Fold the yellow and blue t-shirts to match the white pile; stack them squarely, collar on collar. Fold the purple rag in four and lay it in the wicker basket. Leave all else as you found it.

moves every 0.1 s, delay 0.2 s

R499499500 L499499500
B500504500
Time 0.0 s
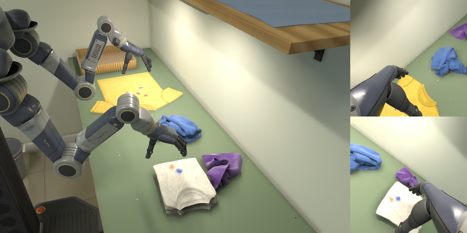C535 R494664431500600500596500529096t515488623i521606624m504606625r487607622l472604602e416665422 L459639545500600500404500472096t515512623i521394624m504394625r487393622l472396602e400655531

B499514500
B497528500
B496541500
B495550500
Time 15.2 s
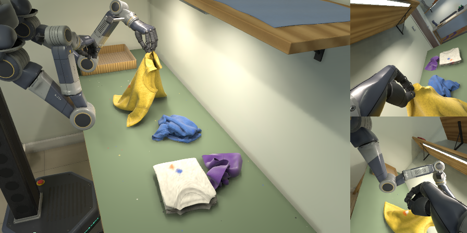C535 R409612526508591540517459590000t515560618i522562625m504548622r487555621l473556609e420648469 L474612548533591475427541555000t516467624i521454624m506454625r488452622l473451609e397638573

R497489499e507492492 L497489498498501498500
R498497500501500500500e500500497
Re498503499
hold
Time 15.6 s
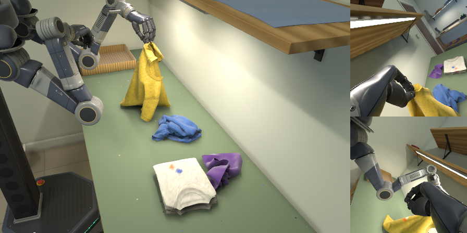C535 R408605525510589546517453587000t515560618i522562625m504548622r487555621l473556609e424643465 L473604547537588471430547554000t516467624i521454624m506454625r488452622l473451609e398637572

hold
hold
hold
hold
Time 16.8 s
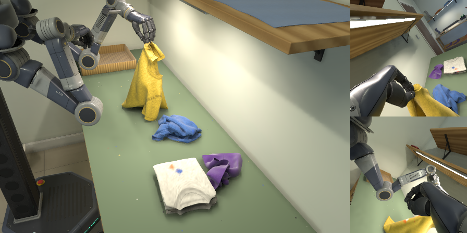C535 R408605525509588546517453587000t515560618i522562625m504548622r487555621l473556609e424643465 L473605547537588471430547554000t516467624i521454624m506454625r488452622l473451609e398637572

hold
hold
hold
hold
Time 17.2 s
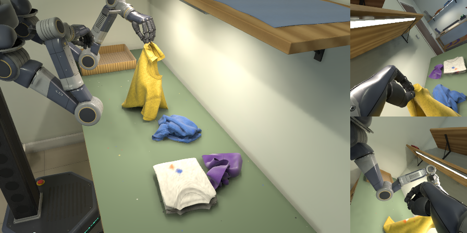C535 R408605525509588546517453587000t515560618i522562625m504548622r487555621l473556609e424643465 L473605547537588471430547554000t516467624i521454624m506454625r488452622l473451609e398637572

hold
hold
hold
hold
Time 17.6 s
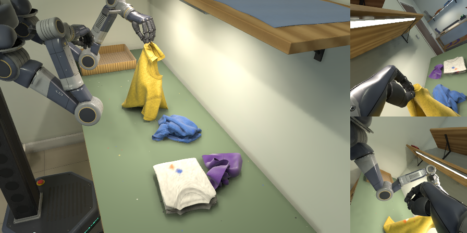C535 R408605525509588546517453587000t515560618i522562625m504548622r487555621l473556609e424643465 L473605547537588471430547554000t516467624i521454624m506454625r488452622l473451609e398637572

R506503492499500502500t504515490e495507486
R515508483499501505500t502504497i499493497m500505501r500506502l499506502e487513471
R525514474498502508500t500474507i500511501m499524504r499522503l497519503e479517460
R532517468497502509500t500452508i499526501m500535504r500534501l499531500e475515455
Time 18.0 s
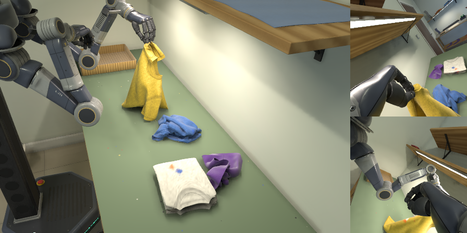C535 R410606523508589545519454587000t515560618i522562625m504548622r487555621l473557609e421645458 L473605547537588471430547554000t516467624i521454624m506454625r488452622l473451609e398637572

R535519468497502510500t499446507i499527501m499537503r501526499l500526498e474509456
R536519472497502510500t500462501i499519500m501521500r501514498l502516496e478503461
R536519477496502510500m501511499r500507498l502508497e484497468
R536520481496502510500t500493499l501505498e492496481
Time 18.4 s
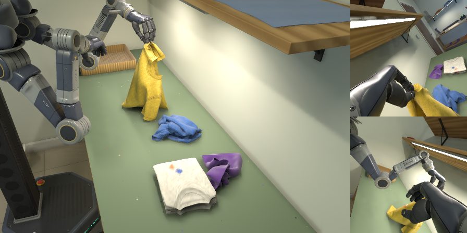C535 R424614509496591542528461588058t515513626i521587626m503585626r488587623l471587610e410650440 L473605547537588471430547554000t516467624i521454624m506454625r488452622l473451609e398637572

R535520487496503510500e499498494
R535520493497503510500e504497500
R535520500498503511500
R537520504499504513500
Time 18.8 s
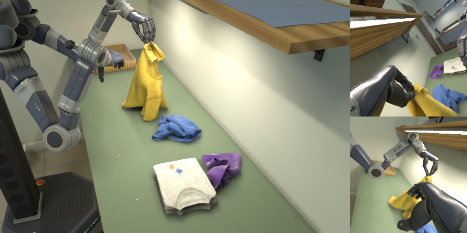C535 R440623502482591537536471589074t515502624i521591626m504592626r487592621l472594607e409649435 L473605547537588471430547554000t516467624i521454624m506454625r488452622l473451609e398637572

R539520506500504514500
R542521507501504514500
R543522509502504514500
R544521510502504514500
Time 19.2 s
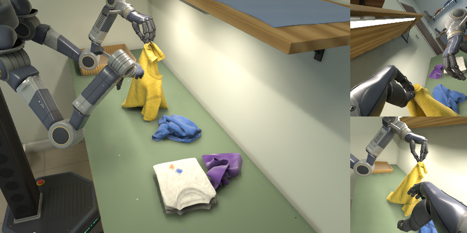C535 R458633503465585538546480587075t515502624i521591626m504592626r487592621l472594607e414646438 L473605547537588471430547554000t516467624i521454624m506454625r488452622l473451609e398637572

R543521510501505514500 L498499501
R540522511501505514500
R536522513502504513500
R531521516502504511500
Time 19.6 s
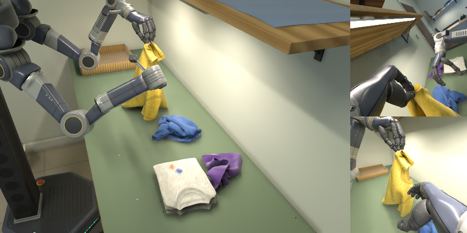C535 R477643507448574543554490583075t515502624i521591626m504592626r487592621l472594607e424638446 L473605547537588471430547554000t516467624i521454624m506454625r488452622l473451609e398637572

R524521525502504509500
R517520534502504508500
R511516534502503507500
R506511527501502505500
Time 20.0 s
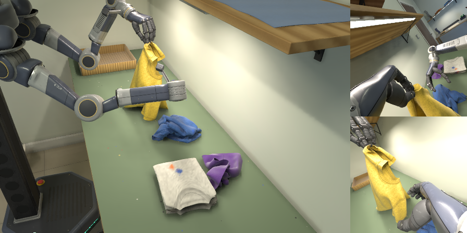C535 R490653516438562548560497580075t515502624i521591626m504592626r487592621l472594607e432628458 L473605547537588471430547554000t516467624i521454624m506454625r488452622l473451609e398637572

R502506516
hold
hold
hold
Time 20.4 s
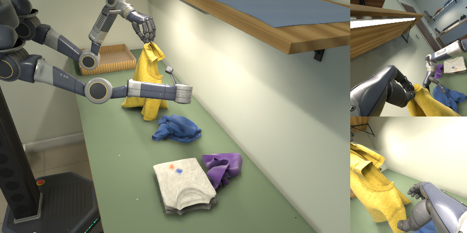C535 R493658525435557550562500579075t515502624i521591626m504592626r487592621l472594607e435622467 L473605547537588471430547554000t516467624i521454624m506454625r488452622l473451609e398637572

hold
L499499501
hold
hold
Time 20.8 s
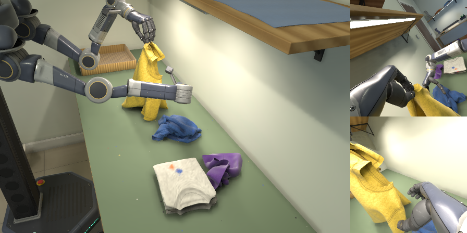C535 R493658525436558551562500579075t515502624i521591626m504592626r487592621l472594607e435622466 L473605547537588471430547554000t516467624i521454624m506454625r488452622l473451609e398637572

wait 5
R494502503t500495500i500506500m500505500r500505500l500503499
R491505507
R489509511l500503499
R487511513
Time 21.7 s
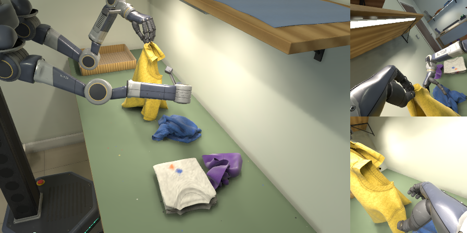C535 R492659527436558550562500579083t515498624i521596626m504596626r487596621l472596606e434625466 L473604547537588471430547554000t516467624i521453624m506454625r488452622l473451609e398637572

R485513515
R486513515
R486513515
R487512514
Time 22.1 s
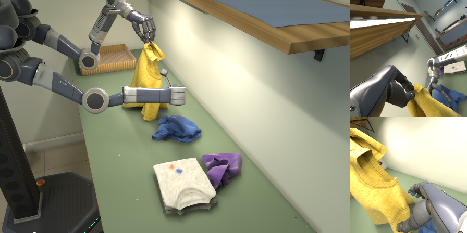C535 R486665533436558550562500579085t515497624i521597626m504597626r487597621l472597606e430634466 L473604547537588471430547554000t516467624i521453624m506454625r488452622l473451609e398637572

R489510511
R492507508
R495503504
hold
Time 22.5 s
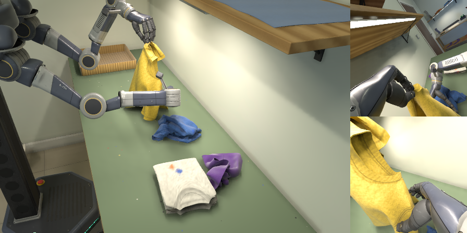C535 R482670538436558550562500579085t515497624i521597626m504597626r487597621l472597606e427639467 L473604547537588471430547554000t516467624i521453624m506454625r488452622l473451609e398637572

R498499500
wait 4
R497499501
hold
R498499500
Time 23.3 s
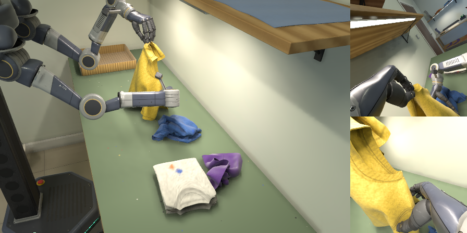C535 R482670538436558551562500579085t515497624i521597626m504597626r487597621l472597606e426639467 L473604547537588471430547554000t516467624i521453624m506454625r488452622l473451609e398637572

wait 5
Rt500505500i500496500m500496500r500494500l500496502
hold
Rt500505500i500496500m500496500r500494500l501496502
Rt500504500i500497500m500495500r500494500l501496502
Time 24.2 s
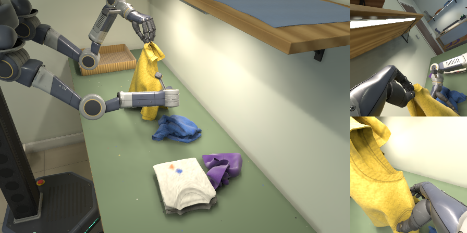C535 R482670538436558551562500579080t515499625i521595626m504595626r487594621l472595607e426640467 L473604547537588471430547554000t516467624i521453624m506454625r488452622l473451609e398637572

Rt500504500i500497500r500494500l500495501
Rt500504500i500496500m500495500r500494500l500495501
Rt500504500m500495500r500495500l500494500
Rt500504500i500496500m500495500r500495500l500494500
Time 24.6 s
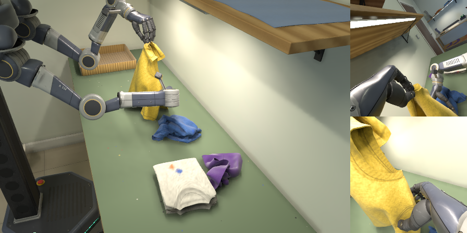C535 R482670538436558551562500579070t515505624i521590626m504589626r487586621l473589609e426640467 L473604547537588471430547554000t516467624i521453624m506454625r488452622l473451609e398637572

Rt500504500i500496500m500495500r500495500l500495500
Rt500504500m500495500r500495500l500495500
Rt500504500i500496500m500495500r500495500l500495500
Rt500504500i500496500m500494500r500495500l500495500
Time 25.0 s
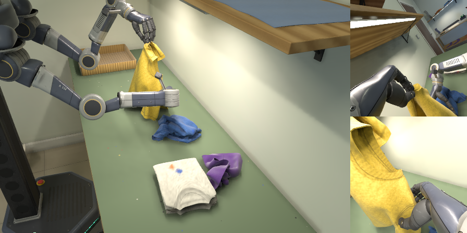C535 R482670538436558551562500579060t515509624i521586626m504583626r487580621l473582609e426640467 L473604547537588471430547554000t516467624i521453624m506454625r488452622l473451609e398637572

Rt500504500i500496500m500494500r500495500l500495500
Rt500504500i500496500m500494500r500495500l500495500
Rt500504500i500495500m500494500r500495500l500495500
Rt500505500i500495500m500494500r500495500l500495500
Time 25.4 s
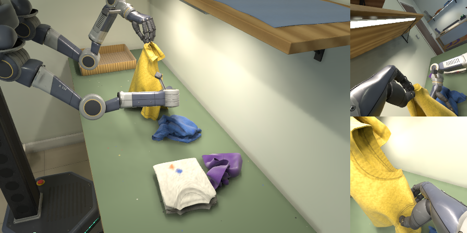C535 R482670538436558551562500579050t515514624i521581626m504576626r487574621l473575609e426640467 L473604547537588471430547554000t516467624i521453624m506454625r488452622l473451609e398637572

Rt500505500i500495500m500494500r500495500l500495500
Rt500505500i500494500m499494500r500495500l500495500
Rt500505500i500494500m499494500r500495500l500495500
Rt500505500i500494500m500494500r500495500l500495500
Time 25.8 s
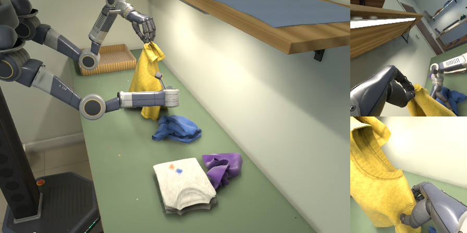C535 R482670538436558551562500579037t515519624i521575626m504569626r487567621l472569609e426640467 L473604547537588471430547554000t516467624i521453624m506454625r488452622l473451609e398637572

Rt500505500i500494500m500494500r500495500l500495500
Rt500505500i500494500m500494500r500495500l500495500
Rt500505500i500494500m500494500r500495500l500495500
Rt500506500i500494500m500494500r500495500l500495500
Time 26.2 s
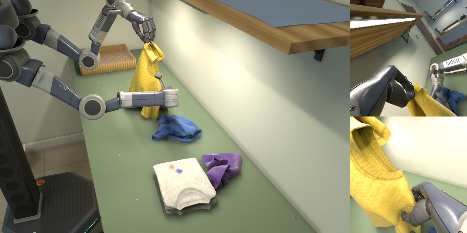C535 R482670538436558551562500579024t515525625i521567626m504561626r487561621l472563609e426640467 L473604547537588471430547554000t516467624i521453624m506454625r488452622l473451609e398637572

Rt500506500i500493500m500494500r500495500l500495500
Rt500506500i500493500m500494500r500495500l500495500
Rt500506500i500493500m500494500r500495500l500495500
Rt500506499i500493499m500494499r500495500l501495500
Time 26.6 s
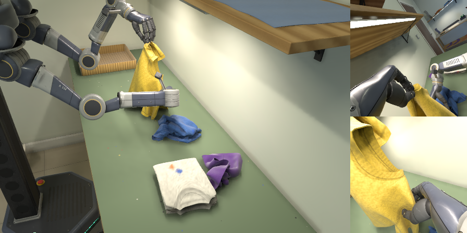C535 R482670538436558551562500579010t515532625i521559626m504554626r487555622l472556609e426640467 L473604547537588471430547554000t516467624i521453624m506454625r488452622l473451609e398637572

Rt500506500i500493499r500495500l501495500
Rt500506500i500494499r500496500
Ri500494499
Rt500505499i500497499
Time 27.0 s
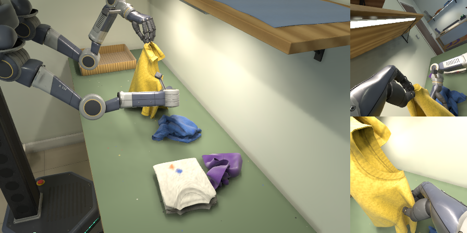C535 R482670538436558551562500579000t515536625i521553626m504549626r487549622l473550609e426640467 L473604547537588471430547554000t516467624i521453624m506454625r488452622l473451609e398637572

Rt501512496i499493498m501495498
Rt501519493i499490496m501494497
Rt502523491i499489495m501493496
hold
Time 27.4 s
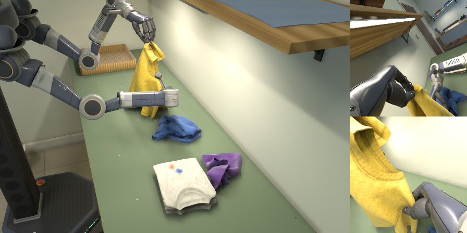C535 R482670538436558551562500579000t515536626i521551626m504549626r487547622l473549609e426640467 L473604547537588471430547554000t516467624i521453624m506454625r488452622l473451609e398637572

Ri498488495
hold
Rt501521492
hold
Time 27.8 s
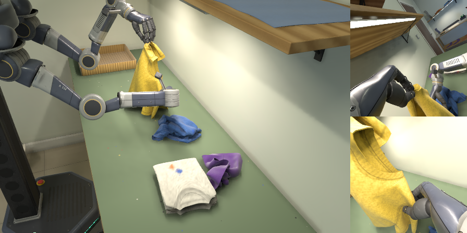C535 R482670538436558551562500579000t516538625i521552626m504549626r487547622l473549609e426640467 L473604547537588471430547554000t516467624i521453624m506454625r488452622l473451609e398637572

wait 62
R495497496500502499500t502523491i498486495m501492496
R490494492500503498500t502525490i498485494m501491496
R486491488500505497500t502526490e483519479
R483488486501506496500t502526489
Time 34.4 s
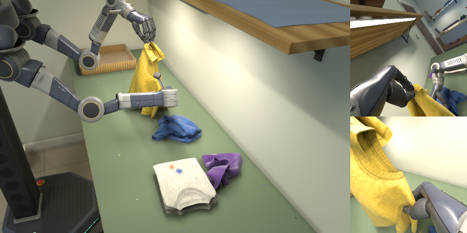C535 R480669537438559552564499577000t515538625i520552626m504549626r487547622l473549609e423644463 L473605547537588471430547554000t516467624i521453624m506454625r488452622l473451609e398637572

R481487485501507496500
R481488485500507496500i501484494
R485490488500505497500
R489493492500503498500t502526489
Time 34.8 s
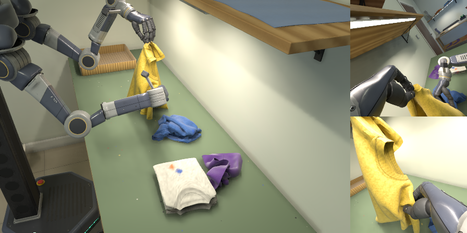C535 R473664531448562559572494570000t516539625i521552626m504549626r487547622l473549609e412654454 L473604547537588471430547554000t516467624i521453624m506454625r488452622l473451609e398637572

R494496497
hold
hold
Ri494488495
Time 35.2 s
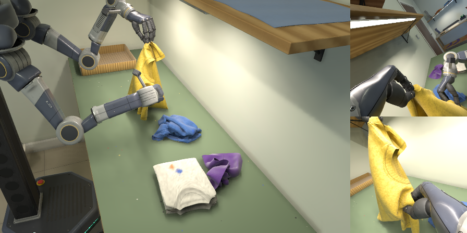C535 R471662529451563560573493567000t516539625i525549625m504549626r487547622l473549609e408656453 L473605547537588471430547554000t516467624i521453624m506454625r488452622l473451609e398637572

R498499500
hold
Ri499486494
hold
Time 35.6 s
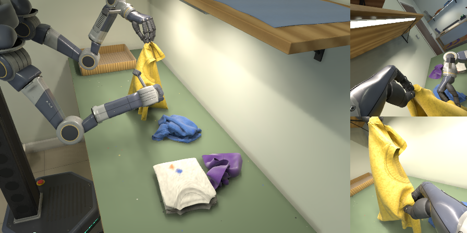C535 R470662528450563560573493568000t513540625i520550625m504549627r487547622l473549609e408656453 L473604547537588471430547554000t516467624i521453624m506454625r488452622l473451609e398637572

hold
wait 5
R498499500
R494496499500501499500 L500499501
R488492497500503498500 L501498501500500499500
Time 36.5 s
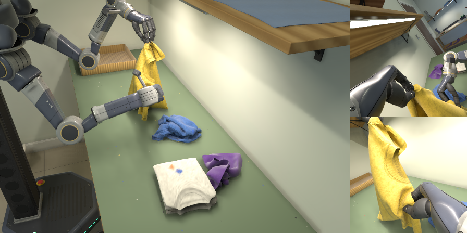C535 R470662528450563560573493568000t514540625i522550626m504549627r487547622l473549609e408656453 L473604547537588471430547554000t516467624i521453624m506454625r488452622l473451609e398637572

R482487495500504497500 L501496502
R477483494500505497500 L502496503
R476481494500505497500 L503496503499500499500
R477481494500505496500 L503497503
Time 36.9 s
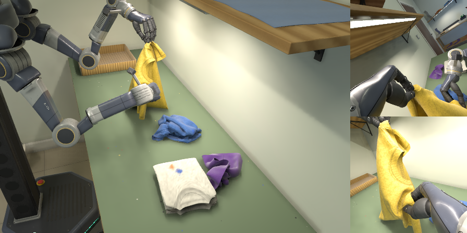C535 R465658527456565562576491564000t514540625i522550626m504549627r487547622l473549609e401661452 L474604547538588471430547554000t516467624i521453624m506454625r488452622l473451609e399636573

R478481494500505496500 L503497503499499499500
R479481495500505497500e487506497 L503496503
R480481496500504497500 L503496503499500498500
R481480496500504497500 L503497503
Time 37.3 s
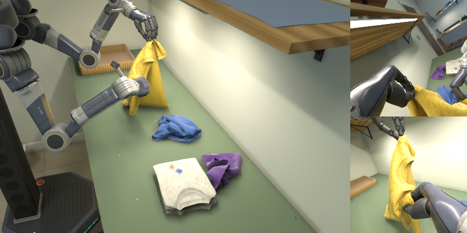C535 R456650524465567566581486557000t514540625i522550626m504549627r487547622l473549609e393665451 L476603548539587470430549553000t516467624i521453624m506454625r488452622l473451609e399635573

R482480497500505497500 L503497503
R483479497500505496500 L503497503499500499500
R484479497500505496500 L503497503
R486479498500505497500 L502498502500500499500
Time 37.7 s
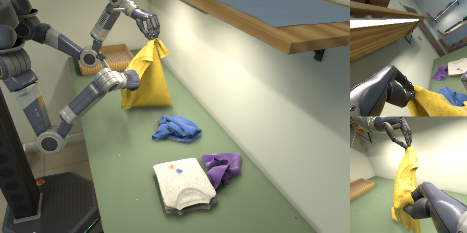C535 R448641523474569568584482551000t514540625i522550626m504549627r487547622l473549609e389666451 L478601550540586469431551552000t516467624i521453624m506454625r488452622l473451609e400634573

R487479500499505497500 L502497502
R486478502498505496500 L503497503499500499500
R486478503498504496500 L503497503
R486477504498504496500 L503498502
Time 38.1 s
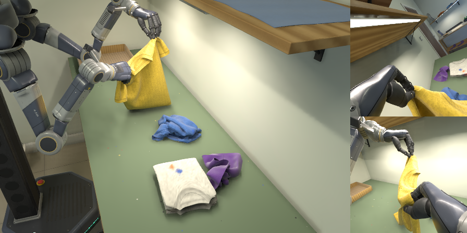C535 R443632522483570569587478544000t514540625i522550626m504549627r487547622l473549609e391666451 L480600551541586469432552552000t516467624i521453624m506454625r488452622l473451609e400633574

R486477506498504496500 L503497502500500499500
R486477508498505497500 L503497503
R486476509499505497500 L502498503
R487476510498504496500e534477500 L502498502499500499500
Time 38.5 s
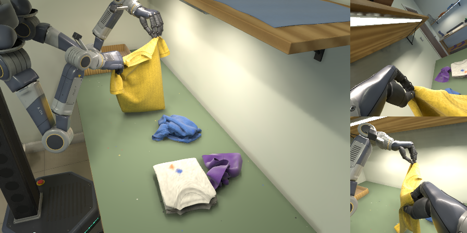C535 R437622524492573567588474539000t514540625i522550626m504549627r487547622l473549609e401661450 L482599552542585468433553552000t516467624i521453624m506454625r488452622l473451609e401631574

R487476511498504496500e537472503 L503497502
R487475512498505496500e538468509 L503498502
R488475513498505496500e538464515 L502498503500500499500
R489476513499505497500 L502498503
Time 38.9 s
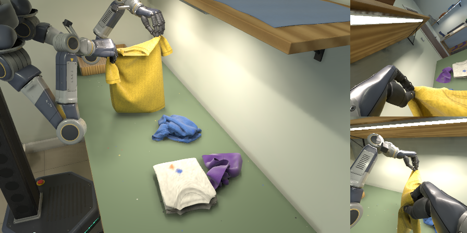C535 R432611529502576566590470533000t514540625i522550626m504549627r487547622l473549609e417648452 L484599552542584467433554551000t516467624i521453624m506454625r488452622l473451609e402630575

R492480511499504497500 L501498502
R494485509499502498500e518472508 L500498501
R496492504499501499500e510483500
hold
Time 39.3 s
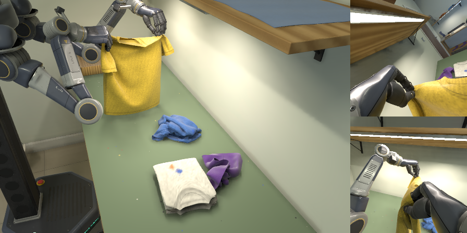C535 R429602534510577564590466527000t514540625i522550626m504549627r487547622l473549609e429634458 L485598553543584467433554551000t516467624i521453624m506454625r488452622l473451609e402629575

hold
hold
hold
hold
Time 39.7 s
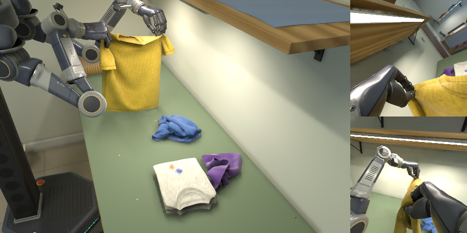C535 R429601534510577563590466527000t514540625i522550626m504549627r487547622l473549609e430632458 L486598553543584467433554551000t516467624i521453624m506454625r488452622l473451609e402629575

L499499500
hold
hold
hold
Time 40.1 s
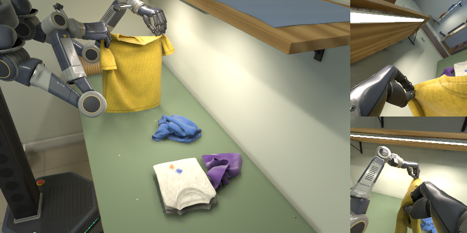C535 R429601534510577563590466527000t514540625i522550626m504549627r487547622l473549609e430632458 L486598553543584467433554551000t516467624i521453624m506454625r488452622l473451609e402629575

hold
hold
hold
hold
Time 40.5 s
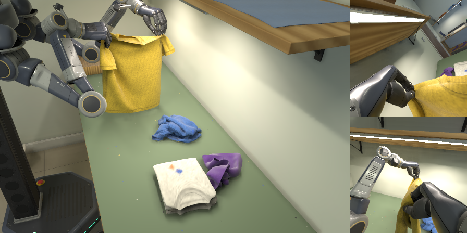C535 R429601534510577563590466527000t514540625i522550626m504549627r487547622l473549609e430632458 L486598553543584467433554551000t516467624i521453624m506454625r488452622l473451609e402629575

hold
hold
hold
hold
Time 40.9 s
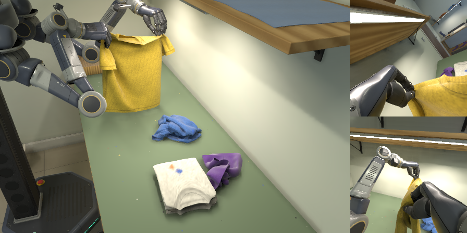C535 R429601534510577563590466527000t514540625i522550626m504549627r487547622l473549609e430632458 L486598553543584467433554551000t516467624i521453624m506454625r488452622l473451609e402629575

hold
hold
hold
hold
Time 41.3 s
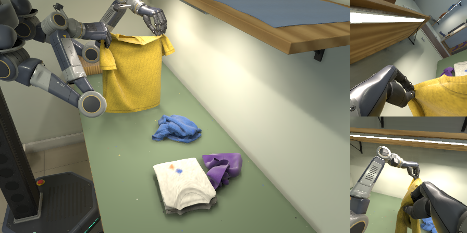C535 R429601534510577563590466527000t514540625i522550626m504549627r487547622l473549609e430632458 L486598553543584467433554551000t516467624i521453624m506454625r488452622l473451609e402629575

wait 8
Le499501505
Le497501516
Le495501523
R498499501 Le495499525
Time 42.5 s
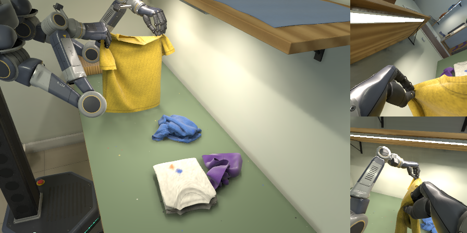C535 R429601534510577563590466527000t514540625i522550626m504549627r487547622l473549609e430632458 L486598553543584467433554551000t516467624i521453624m506454625r488452622l473451609e401630578

L499500500499500500500e494498526
L499499500e493497527
Le494495525
R499499499 Le494494522
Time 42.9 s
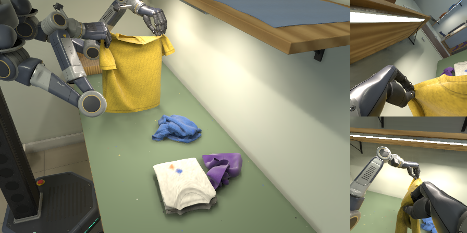C535 R429601534510577563590466527000t514540625i522550626m504549627r487547622l473549609e430632458 L486598553543584467433554551000t516467624i521453624m506454625r488452622l473451609e399629590

R500501494 L500501494
R502503488 L502503487
R503505484 L502505483501500500500e502500496
R502507484 L502507485501500501500
